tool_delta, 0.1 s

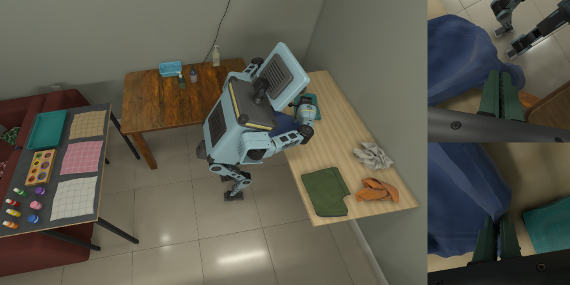R 577 1364 1089, -6 100 2, 24 0 97, 6. L 407 1242 1112, -26 89 -39, -83 0 56, 3. Base. Camera 2207, -3 83 55, 100 4 0

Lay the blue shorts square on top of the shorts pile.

R495498490500500499499 L500500498500500500499 B500500500
